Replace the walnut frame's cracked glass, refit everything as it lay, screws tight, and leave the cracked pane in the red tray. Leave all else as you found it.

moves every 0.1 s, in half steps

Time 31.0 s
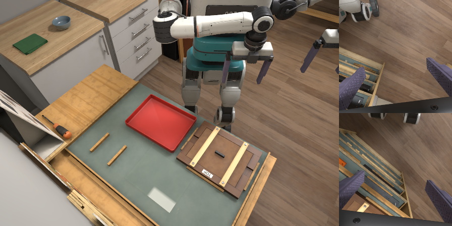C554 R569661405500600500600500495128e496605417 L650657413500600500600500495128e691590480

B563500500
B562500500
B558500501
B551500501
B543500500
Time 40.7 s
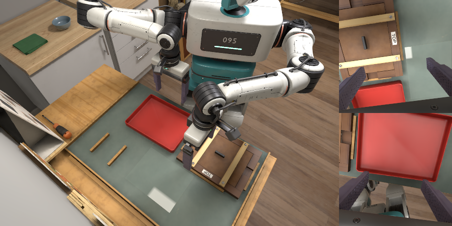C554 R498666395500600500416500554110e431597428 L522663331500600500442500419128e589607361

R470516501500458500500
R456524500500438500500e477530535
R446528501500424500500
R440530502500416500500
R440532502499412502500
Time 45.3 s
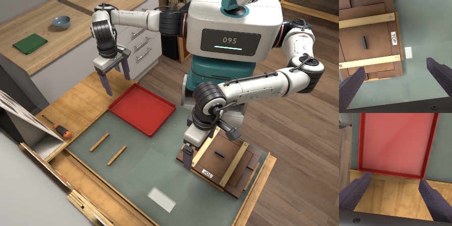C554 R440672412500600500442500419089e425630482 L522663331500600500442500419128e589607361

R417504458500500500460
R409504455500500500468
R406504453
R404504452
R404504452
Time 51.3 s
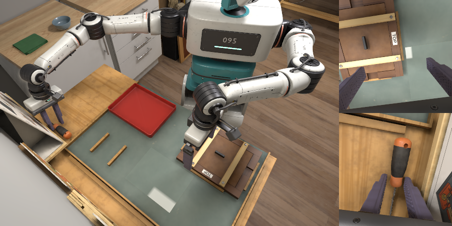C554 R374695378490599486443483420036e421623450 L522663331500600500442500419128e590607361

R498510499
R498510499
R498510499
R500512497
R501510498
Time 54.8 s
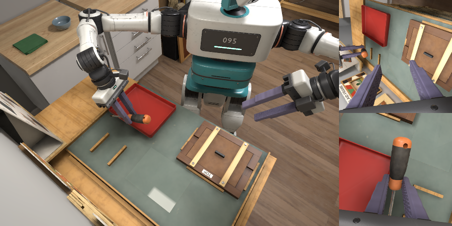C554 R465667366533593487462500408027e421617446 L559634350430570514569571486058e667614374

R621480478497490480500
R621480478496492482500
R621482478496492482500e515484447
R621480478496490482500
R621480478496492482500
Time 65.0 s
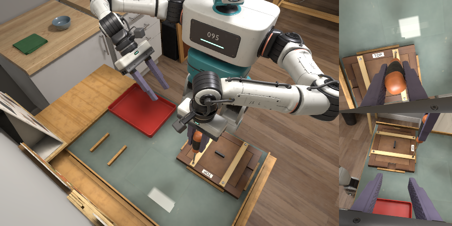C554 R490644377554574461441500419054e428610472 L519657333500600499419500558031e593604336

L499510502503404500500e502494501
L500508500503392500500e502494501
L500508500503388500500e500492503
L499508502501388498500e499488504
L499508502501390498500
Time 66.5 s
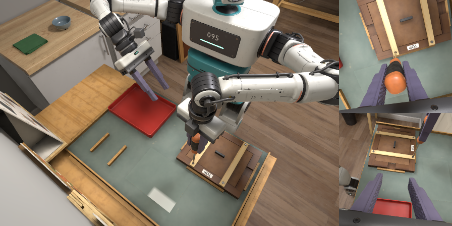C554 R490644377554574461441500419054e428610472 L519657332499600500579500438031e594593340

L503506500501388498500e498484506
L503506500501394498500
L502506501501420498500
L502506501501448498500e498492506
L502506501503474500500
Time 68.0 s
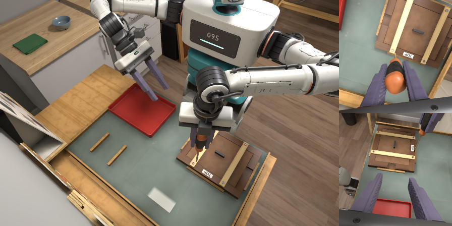C554 R490644377554574461441500419054e428610472 L522650330500600501597500477031e595589342

L524498483498602499500e521516491
L524498483498604499500e521518491
L526500484500606500500e521518491
L524500483500606500500e520518492
L526498484500606500500e520520492
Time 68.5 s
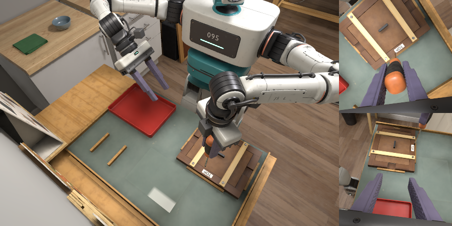C554 R490644377554574461441500419054e428610472 L529650325500600500533500405031e601594339

L524498483500608500500e519516494
L524498483500608500500e518514496
L524498483498606499500e518514496
L526498484498606499500e520514497
L526498484500606500500e520512497
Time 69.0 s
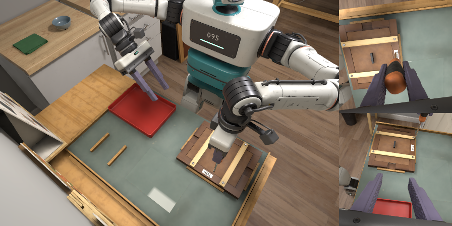C554 R490644377554574461441500419054e428610472 L536649321500600500436500423031e606598338

L526498484500606500500e520514497
L524498483500608500500e518512498
L524500483500606500500e520512499
L523498485500600500500e516512499
L520498485500590500500e517510500
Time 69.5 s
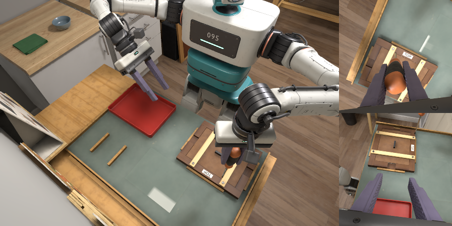C554 R490644377554574461441500419054e428610472 L542649317500600500400500502031e611602337

L515498489500568500500
L510498493500546500500
L505500496500524500500
hold
hold
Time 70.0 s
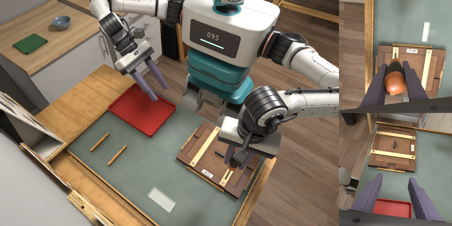C554 R490644377554574461441500419054e428610472 L545649315500600500408500539031e613603337

L499516502
L500532500
L501532498
L498524499
L500520500
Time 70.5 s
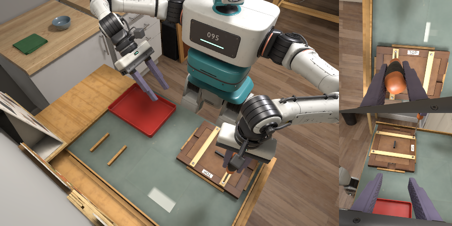C554 R490644377554574461441500419054e428610472 L544656315500600500408500539031e614606337

L500518500500498500500
L500510500500484500500
L500508500500464500500
L500508500500432500500e503494502
L498508499501402498500e500490503
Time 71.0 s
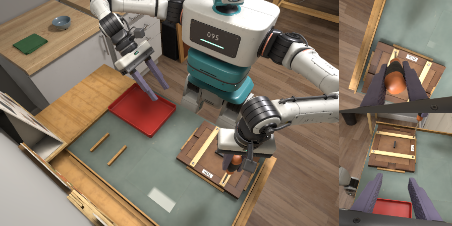C554 R490644377554574461441500419054e428610472 L544657315500600500400500501031e614606337

L498508499501390498500e500492503
L498508499501390498500e499494502
L498508499500390500500e497496500
L498508499500388500500e497496500
L500506497500388500500e499494502
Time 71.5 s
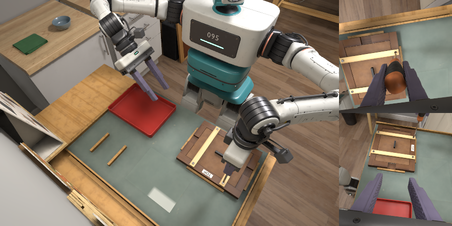C554 R490644377554574461441500419054e428610472 L544657315500600500449500414031e614604337

L500506497501388498500
L500506497501388498500
L501506498500390500500e500490503
L501506498500390500500
L502506497501388498500
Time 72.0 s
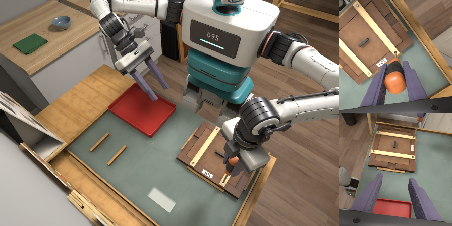C554 R490644377554574461441500419054e428610472 L544657314499600500550500413031e614602338

L502506497501388498500e499492502
L501506498501390498500
L503506500501390498500e500490503
L503506500501388498500
L503506500501388498500
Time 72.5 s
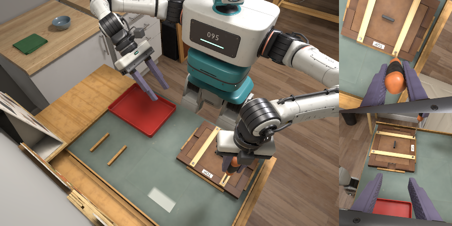C554 R490644377554574461441500419054e428610472 L544657314500600500600500501031e614599339

L503506500501394498500e502492504
L503506500500420500500
L502506501500448500500
L502506501501474498500
hold
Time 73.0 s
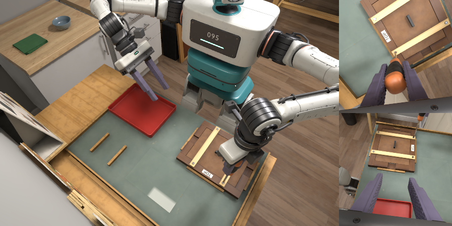C554 R490644377554574461441500419054e428610472 L544657314500600500585500552031e615598339

hold
L500500500
L500490500
L500470503500506500500
L503458507500520500500e500480507
L510470514500548500500e508488506
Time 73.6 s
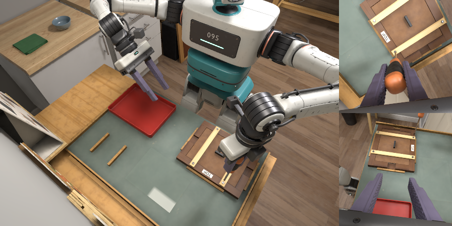C554 R490644377554574461441500419054e428610472 L544652314500600500589500546031e614596340

L517488522500576500500e519502504
L521496525500594500500e525508503
L522498528500604500500
L521498532500608500500
L522500531501610498500
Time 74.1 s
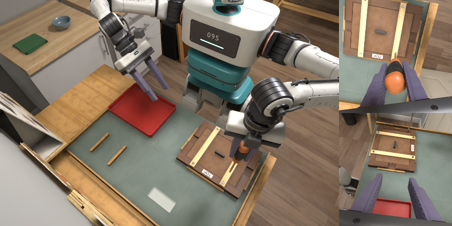C554 R490644377554574461441500419054e428610472 L550650322500600500592500460031e621598341

L522500531501610498500e522510503
L522498531500608500500e524508505
L522496531500608500500e524510505
L522500531500610500500e524512505
L520500531500610500500e519512504
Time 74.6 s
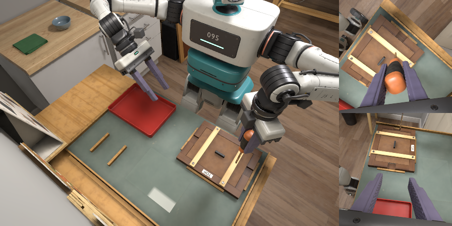C554 R490644377554574461441500419054e428610472 L556650330500600500511500401031e628602342

L522498531501608498500e519512504
L522498531501608498500e519512504
L521498529500610500500e521512505
L522498531500610500500e518512506
L522498531500608500500e518512506
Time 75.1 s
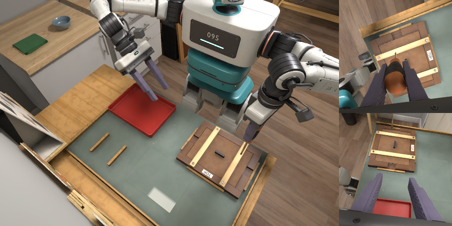C554 R490644377554574461441500419054e428610472 L562649339500600500419500441031e633605343

L521498529500608500500e518512506
L522498531501610498500e514510505
L522498531501610498500e517514504
L520498531502608501500e517510507
L521500529500602500500
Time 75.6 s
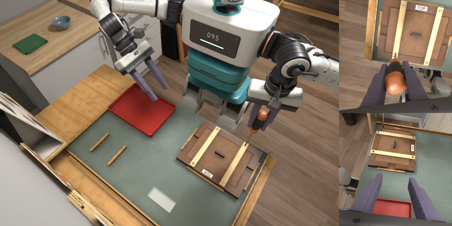C554 R490644377554574461441500419054e428610472 L568649347500600500409500541031e638608345

L519498526500592500500
L513498519501570498500
L508500513501548498500
L505500506500524500500
hold
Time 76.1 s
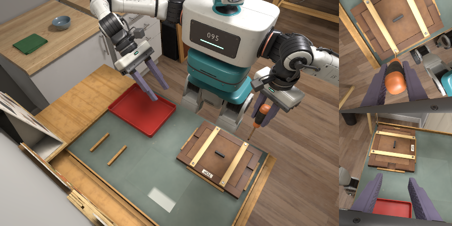C554 R490644377554574461441500419054e428610472 L571649352500600500446500584031e640610346

hold
hold
L498518499500500500500
L498534499
L500532500
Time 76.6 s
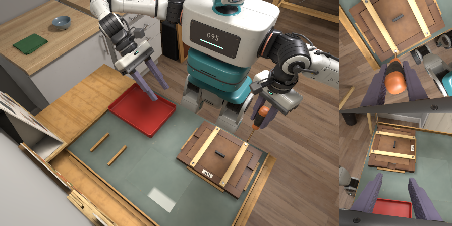C554 R490644377554574461441500419054e428610472 L571651352500600500446500584031e641612346

L500522500
L500518500
L500518500500498500500
L500512500500484500500
L500506500500464500500e505494503
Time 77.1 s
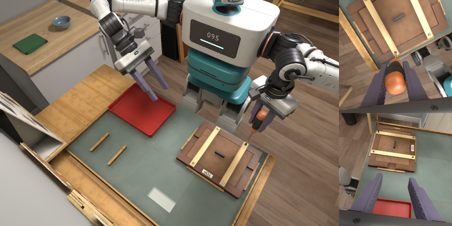C554 R490644377554574461441500419054e428610472 L571657352500600500442500581031e642613346

L500506500502434501500
L500506500502406501500
L499506502500394500500
L497506500501392498500
L497506500501392498500e502492501
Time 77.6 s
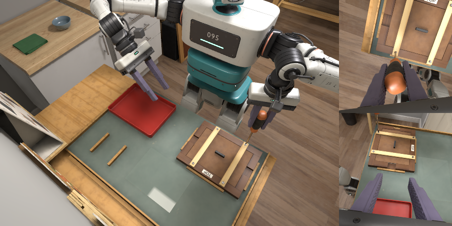C554 R490644377554574461441500419054e428610472 L571657352500600500401500511031e642612346

L498506499500390500500
L500506500500390500500
L498506499500392500500
L498506499500392500500e500492503
L498506499500392500500
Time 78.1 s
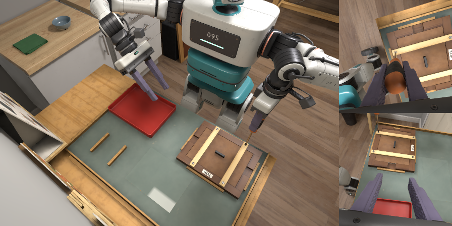C554 R490644377554574461441500419054e428610472 L571657352500600500439500420031e643610347

L500506497500392500500
L500506497501392498500
L500506497501392498500e503492502
L501506498500392500500
L501506498500392500500
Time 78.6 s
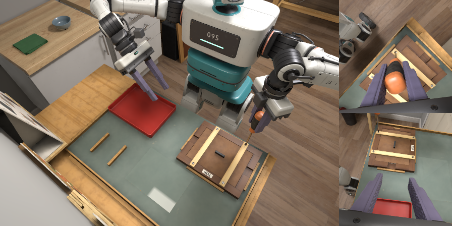C554 R490644377554574461441500419054e428610472 L570657351500600500536500407031e643609348

L501506498500392500500
L501506498501390498500
L501506498501390498500e505492503
L503506500502392501500
L503506500500392500500
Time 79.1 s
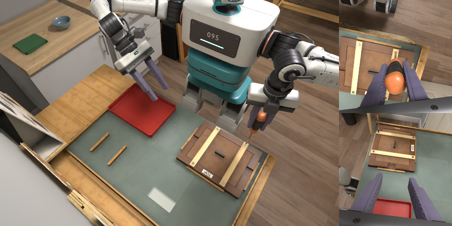C554 R490644377554574461441500419054e428610472 L570657351500600500596500473031e644607348

L503506500500392500500
L503506500502396501500
L503506500502420501500
L502506501500450500500e502494504
L500506500501476498500
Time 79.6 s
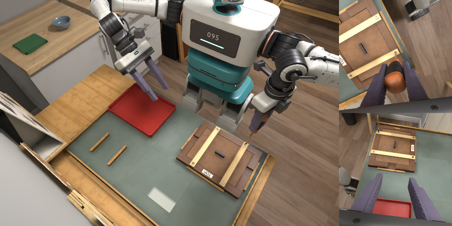C554 R490644377554574461441500419054e428610472 L571657351500600500581500559031e644607349

L500506500
hold
hold
L502498501
L500490500500504500500
L500488500500532500500
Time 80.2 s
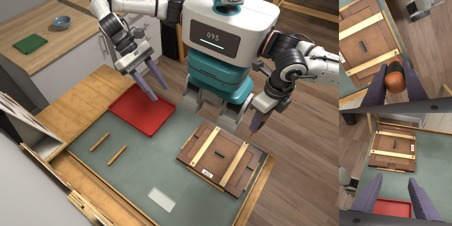C554 R490644377554574461441500419054e428610472 L571656351500600500579500561031e644606349

L499492502500564500500
L497498500500588500500
L498500499500600500500
L498500499500604500500e498500499
L497500500500606500500
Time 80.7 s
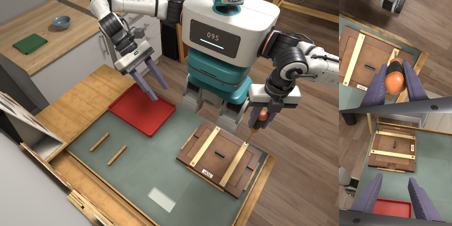C554 R490644377554574461441500419054e428610472 L571655351500600500599500483031e643607348

L499498502500606500500
L499500502500606500500
L499500502500606500500
L499500502500606500500e498500499
L500500503500606500500
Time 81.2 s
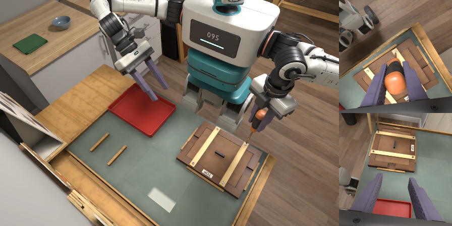C554 R490644377554574461441500419054e428610472 L570655351500600500537500407031e642608347

L500500503499606502500
L500500503499606502500
L502500501500606500500e498502499
L502500501498606499500
L502500501500606500500
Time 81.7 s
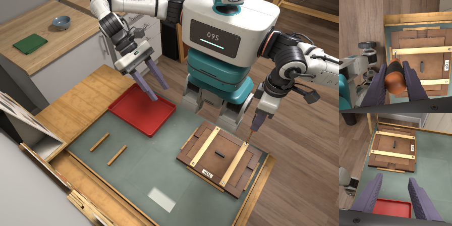C554 R490644377554574461441500419054e428610472 L570655352500600500441500419031e642610347

L502500501500606500500
L503500500500606500500e502502501
L503500500500606500500
L500498500499606502500
L500498500499606502500
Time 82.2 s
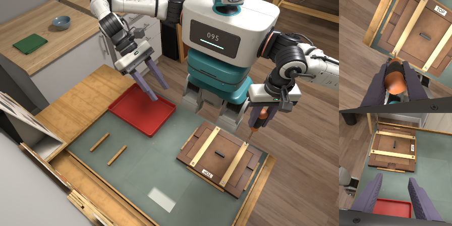C554 R490644377554574461441500419054e428610472 L571655352500600500400500508031e642611346

L503500500500606500500
L501500498500604500500e500502500
L501500498500596500500
L501506498500560500500
L500512500500518500500
